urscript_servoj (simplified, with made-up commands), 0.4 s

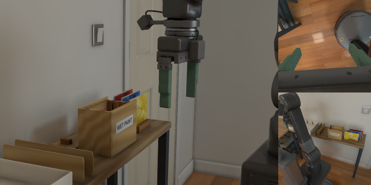R joints -78 21 87 0 72 78, 217 414 284, 0 0 -100, 0 -100 0, 106. Torso joints 467. Camera -145 1172 460, 50 -84 -20, -86 -52 2
servoj([-1.3545, 0.3704, 1.5131, -0.0002, 1.2587, 1.3595])
rq_move(8)
set_torso([0.467])

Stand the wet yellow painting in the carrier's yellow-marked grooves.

servoj([-1.1719, 0.2737, 1.6376, 0.0006, 1.2320, 1.3122])
rq_move(194)
